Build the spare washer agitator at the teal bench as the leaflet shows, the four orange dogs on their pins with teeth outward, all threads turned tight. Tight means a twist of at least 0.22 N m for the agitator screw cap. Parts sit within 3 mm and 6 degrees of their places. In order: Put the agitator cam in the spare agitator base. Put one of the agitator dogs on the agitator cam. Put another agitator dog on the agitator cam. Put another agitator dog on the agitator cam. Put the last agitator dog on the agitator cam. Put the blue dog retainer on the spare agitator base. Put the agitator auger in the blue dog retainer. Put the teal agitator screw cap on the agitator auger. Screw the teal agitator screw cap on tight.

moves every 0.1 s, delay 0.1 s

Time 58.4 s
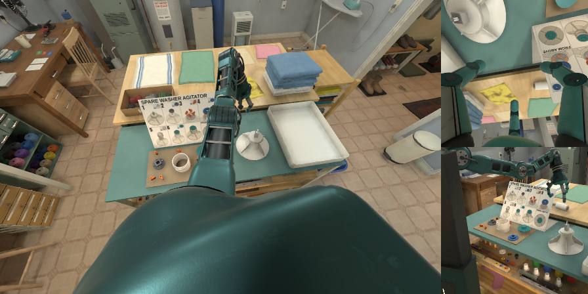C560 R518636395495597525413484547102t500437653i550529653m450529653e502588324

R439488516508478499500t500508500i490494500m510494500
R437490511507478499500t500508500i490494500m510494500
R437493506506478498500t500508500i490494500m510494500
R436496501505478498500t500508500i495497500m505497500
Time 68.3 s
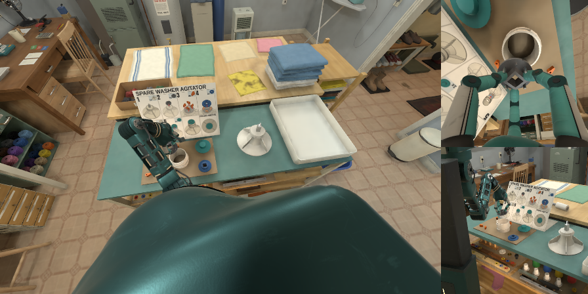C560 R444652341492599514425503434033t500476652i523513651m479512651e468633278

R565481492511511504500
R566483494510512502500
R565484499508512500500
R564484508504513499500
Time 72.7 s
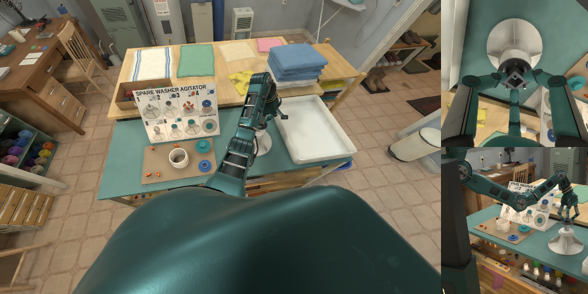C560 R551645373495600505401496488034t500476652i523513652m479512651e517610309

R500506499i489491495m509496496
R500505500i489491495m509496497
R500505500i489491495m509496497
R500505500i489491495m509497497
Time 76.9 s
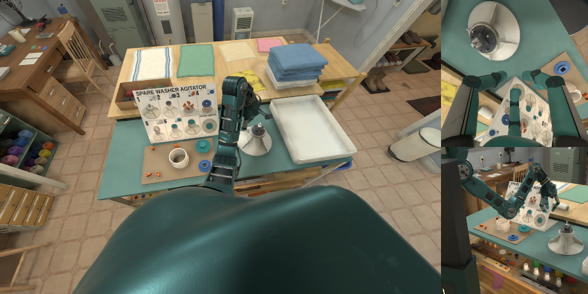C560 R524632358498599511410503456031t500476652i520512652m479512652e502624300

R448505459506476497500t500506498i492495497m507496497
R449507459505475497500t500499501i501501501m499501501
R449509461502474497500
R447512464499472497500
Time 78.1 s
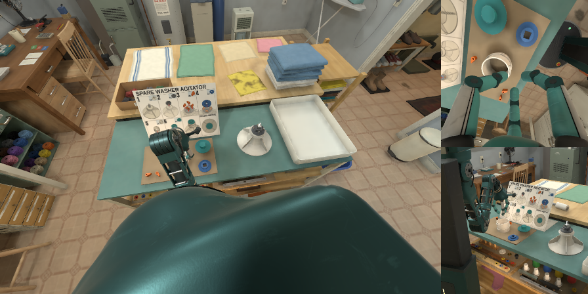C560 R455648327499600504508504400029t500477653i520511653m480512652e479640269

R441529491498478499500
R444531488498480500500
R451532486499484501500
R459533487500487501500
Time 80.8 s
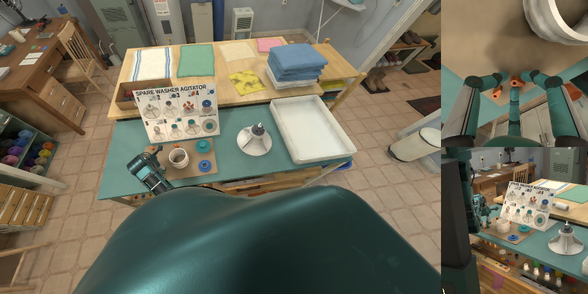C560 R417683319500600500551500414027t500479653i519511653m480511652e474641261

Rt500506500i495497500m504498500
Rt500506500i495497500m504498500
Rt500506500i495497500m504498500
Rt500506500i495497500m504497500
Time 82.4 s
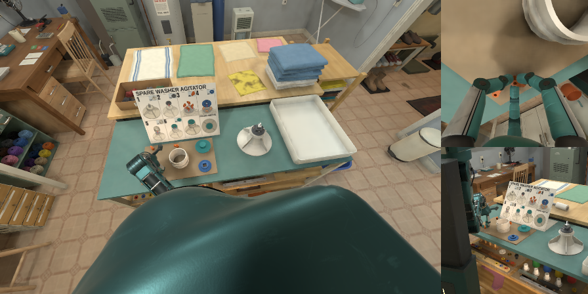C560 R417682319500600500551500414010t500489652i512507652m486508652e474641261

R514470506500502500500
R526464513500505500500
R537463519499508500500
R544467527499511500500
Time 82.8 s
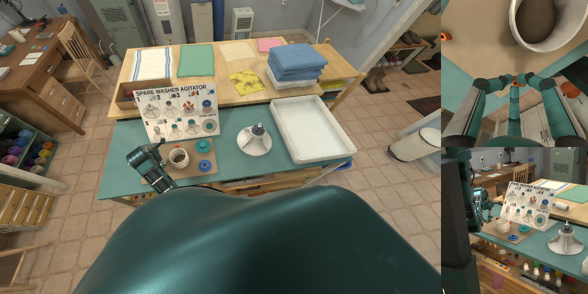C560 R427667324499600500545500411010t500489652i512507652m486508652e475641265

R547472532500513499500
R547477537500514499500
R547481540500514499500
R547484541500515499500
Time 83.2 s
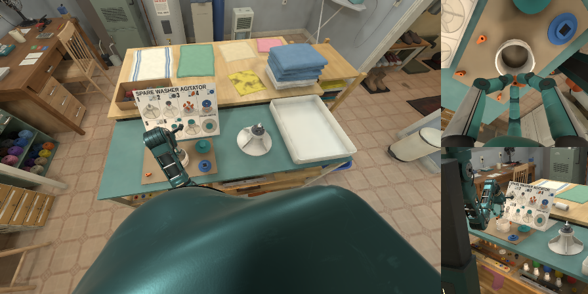C560 R446657338499600500527500404010t500489652i512507652m486508652e477638274

R548486541500515499500
R550487539500515499500
R552489536500515499500
R555490530500515500500
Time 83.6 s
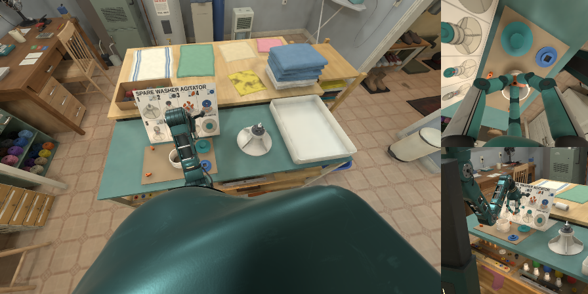C560 R464652353500600499508499400010t500489652i512507652m486508652e481634283

R558490525500516500500
R560491518501516499500
R561492513501516499500
R563493507500517499500
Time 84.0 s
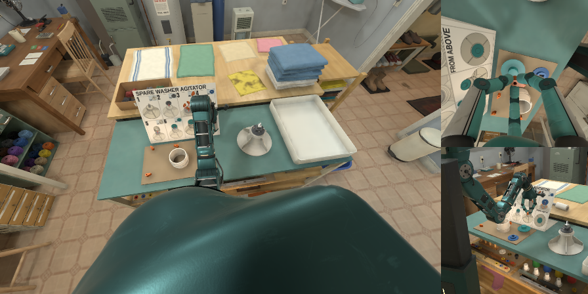C560 R489649362500600499485499401010t500489652i512507652m486508652e489630292

R564493504500517499500
R564494503500517499500
R563496505500516499500
R561498509501515499500
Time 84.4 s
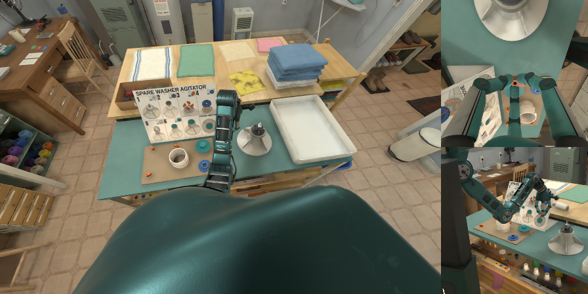C560 R515646364500600499462499408010t500489652i512507652m486508652e500628296

R559500513500514499500
R551502515500511500500
R543504514501508500500
R531508511501505499500
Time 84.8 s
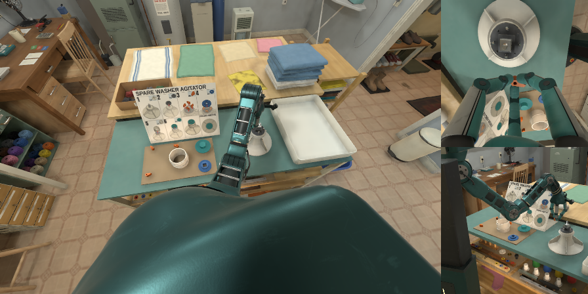C560 R538646370499600499446499416010t500489652i512507652m486508652e511622300

R520509508501503499500
R509510505
R503509502
R500506500500500499500
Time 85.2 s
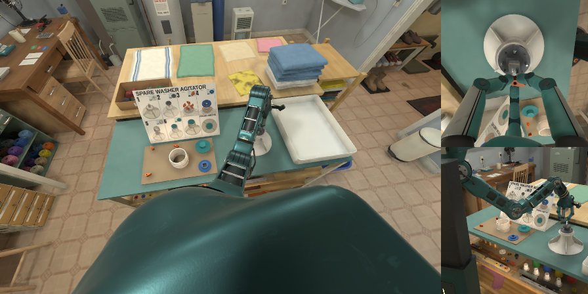C560 R546651373500600499443499418010t500489652i512507652m486508652e515619302

hold
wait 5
R500501501
hold
R500501502
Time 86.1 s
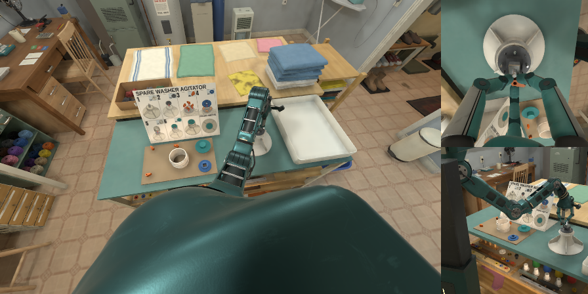C560 R546651373501600499442500418010t500489652i511507652m486508652e515619302

R500502501
R500504501
R500506500
R501506500500499500500i494497497
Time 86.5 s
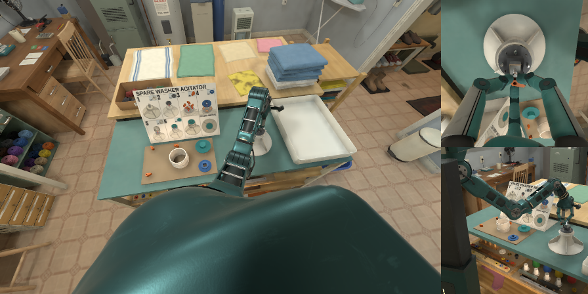C560 R546652373501600499442500418010t500488652i511506652m486508652e515619302

R502506500500497500500
R502504500
hold
hold
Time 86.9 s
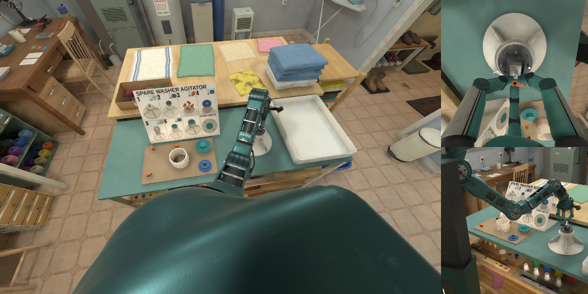C560 R546653373501600499445500417010t500488652i511506652m486508652e515620301

hold
hold
R501500500
hold
hold
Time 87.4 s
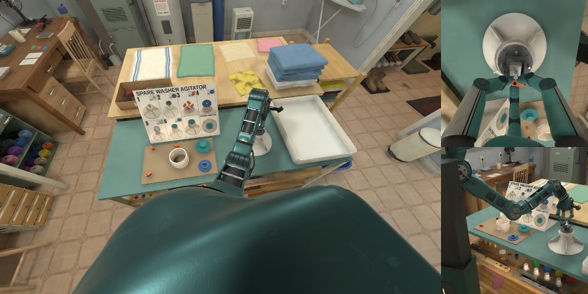C560 R546653373501600499445500417010t500488652i511506652m486508652e515620301

hold
Rt500503499i496499499m505497498
Rt500501500i499500500m501500500
Rt500499500i501500500m499500500
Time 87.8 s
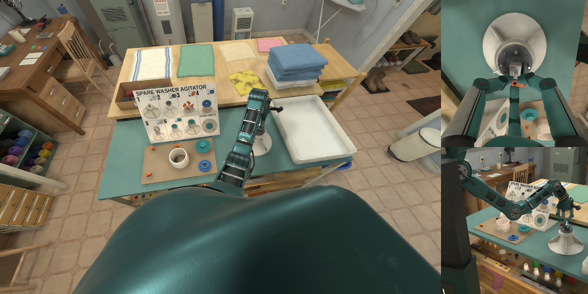C560 R546653373501600499445500417010t500488652i511507652m486508652e515620301

Rt500498500i501501500m499501500
Rt500498499i502501499m498501499
Rt500497500i503502500m498501500
Rt500497500i505503501m497502500
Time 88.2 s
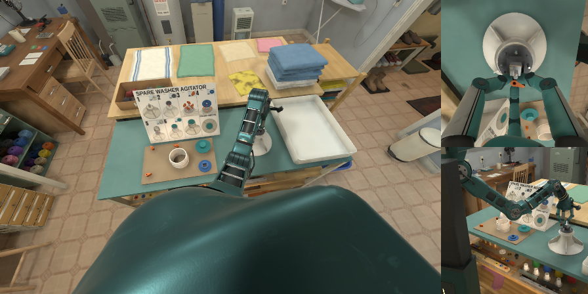C560 R546653373501600499445500417014t500486653i512507652m484509653e515620301

R501500500i505503501m498501500
Ri506503501m500500499
Ri505503501m502499500
R502498500
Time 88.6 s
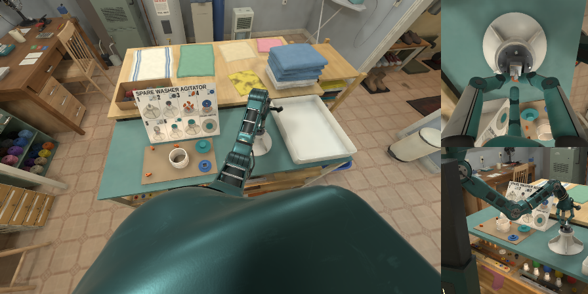C560 R545654373501600499445500417019t500483653i514508651m482510652e515620301

R502494500i504502501
R500489499t500494500i507504501m497502500
R495486499500499500500i507504501
R485486498500498500500i502501500m496502500
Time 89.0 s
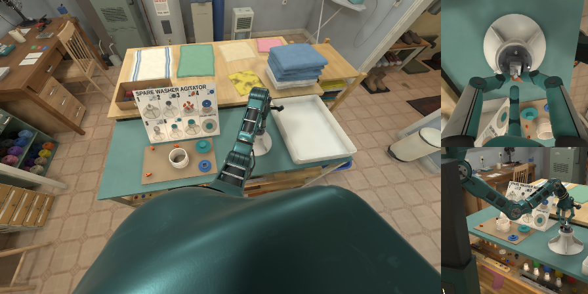C560 R546651373501600499444500417023t500482653i519511652m484509652e515619302

R471489496500496500500t500498500i499499500
R457494491500495500500
R447498485500493500500i498499500
R442500480499491501500
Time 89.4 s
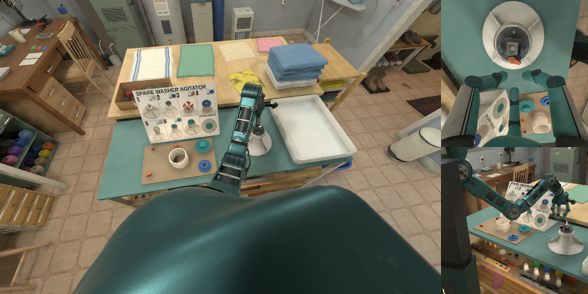C560 R535647371501600500449500414030t500477653i521512653m480512652e510622301

R442502475499489501500
R443504472499488501500
R444506470500488501500
R443507472500487501500
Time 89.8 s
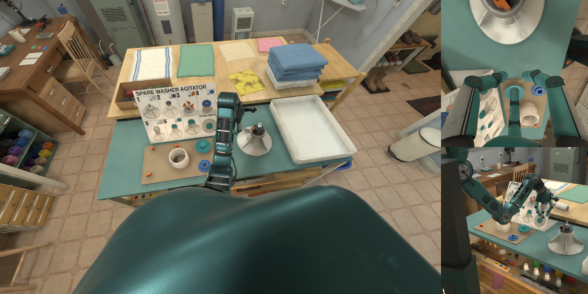C560 R511647361501600500462500408030t500477653i520512653m480512652e499630293

R442509478499486500500
R440512488499485500500
R439513502499484501500
R440515512499485501500
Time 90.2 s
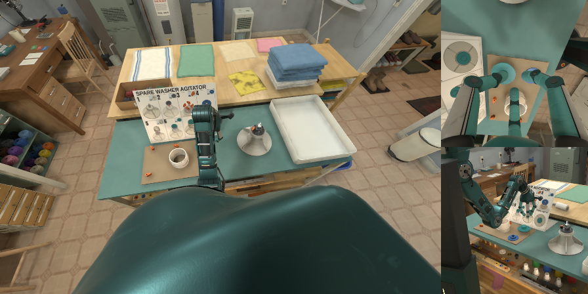C560 R487651353501600500481500402030t500477653i520512653m480512652e489635284

R441515519500487501500
R441517519500488501500
R441518515501489501500
R444522510501490501500
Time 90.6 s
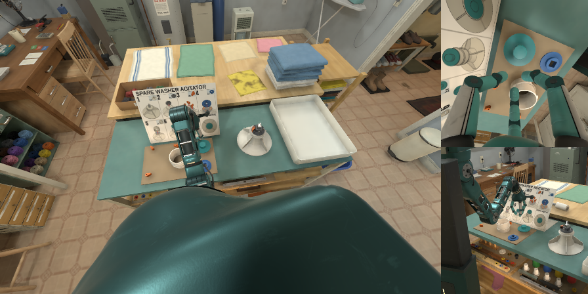C560 R462657358501600499501499400030t500477653i520512653m480512652e480632287

R450525505501491501500
R459526502501494501500
R472527500501496501500
R484525499
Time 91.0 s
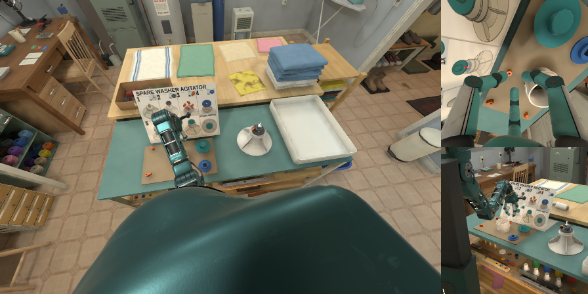C560 R441667361501600499513499401030t500477653i520512653m480512652e472630288

R494519500
R499512500
hold
hold
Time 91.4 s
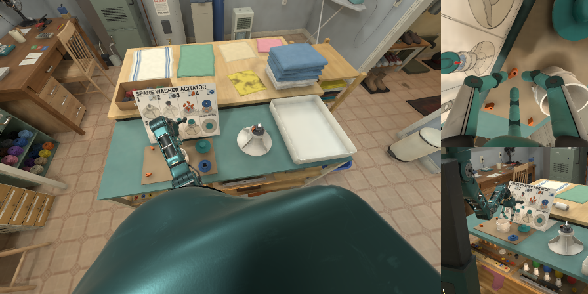C560 R437676361500600500515500401030t500477653i520512653m480512652e471630286

hold
hold
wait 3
R500505500
R499510500
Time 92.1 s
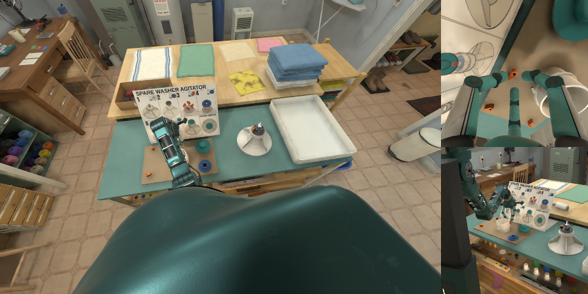C560 R437676361500600500515500401030t500477653i520512653m480512652e471631286

R499514500
R500513500
R500512500
R500510500
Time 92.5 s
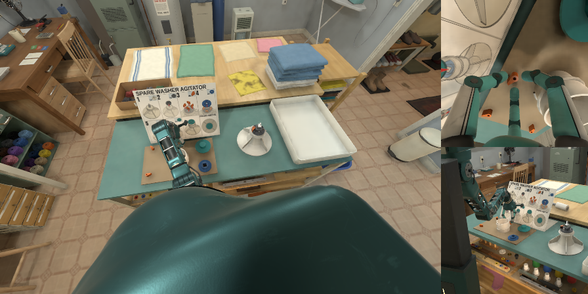C560 R437681361500600500515500401030t500477653i520512653m480512652e471631286

hold
R500502500500499500500
hold
Rt500506500i496497500m504498500
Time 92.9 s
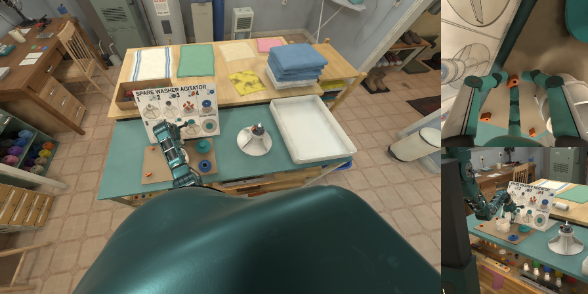C560 R437683361500600500515500401030t500477653i520512653m480512652e471631285

hold
Rt500506500i495497500m504497500
Rt500506500i495497500m505497500
Rt500506500i495497500
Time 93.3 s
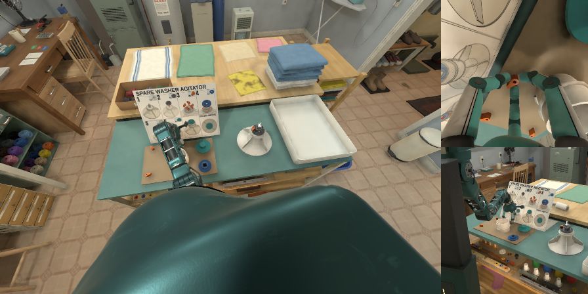C560 R437683361500600500515500401019t500483653i516509653m484509653e471631285

Rt500506500i495497500m505497500
Ri495497500m505497500
Rt500503498i496498498m504498498
Rt500506496i492495495m508496495
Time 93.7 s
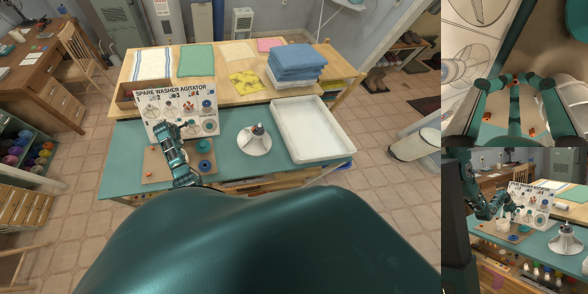C560 R437683361500600500515500401012t500487654i513507654m486508654e471631286

hold
hold
Ri493496496
hold
hold
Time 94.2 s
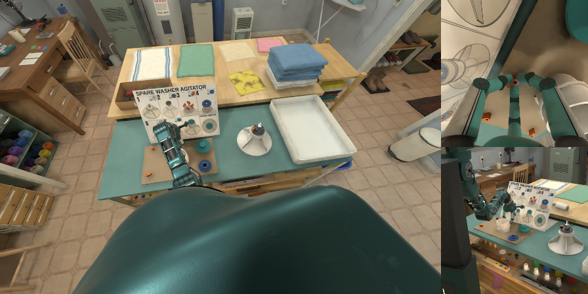C560 R437683361500600500515500401011t500488652i512507653m487507652e471631285

R500494500
R501487500500502500500
R505478501500507500500
R511471502500514500500
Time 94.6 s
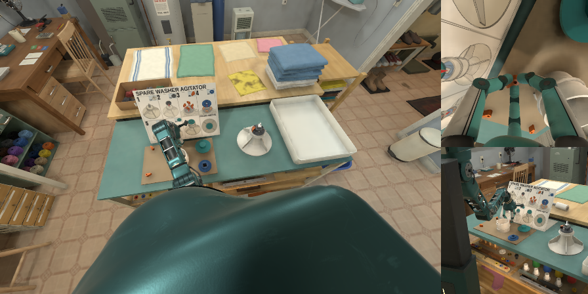C560 R437680361500600500513500401011t500488652i512507652m487507652e471631286

R519468502501524501500
R526469501503534502500
R531473500505541504500
R533476499508545505500
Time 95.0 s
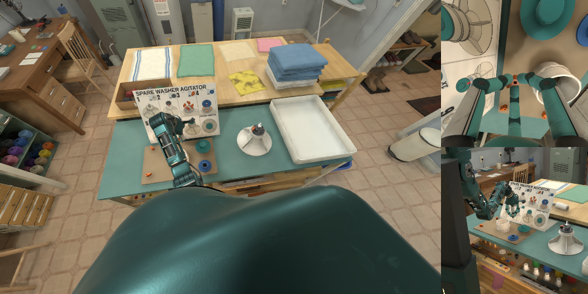C560 R446667362498600504475503403011t500488652i512507652m487507652e471630287

R533481497510546508500
R531483495511545510500
R530486493512544512500
R529488493513544514500
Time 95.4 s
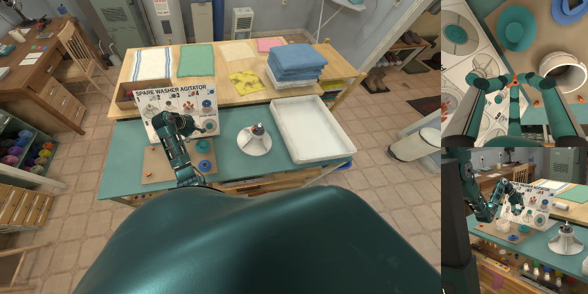C560 R459659361492597522422508438011t500488652i512507652m487507652e474633284

R527490492514542517500
R526490491516540519500
R525492491518538522500
R524493491519536524500
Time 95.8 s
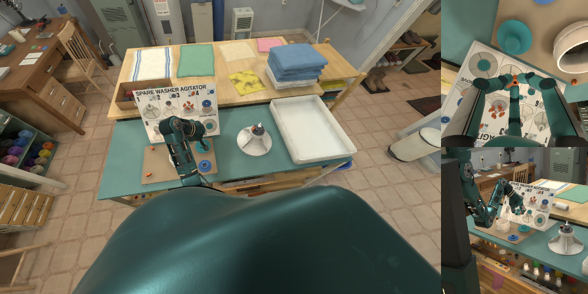C560 R470654358489587549401491493011t500488652i512507652m487507652e479637278

R523493492519534527500
R522493492519533529500
R522493493517532531500
R522493494514531533500
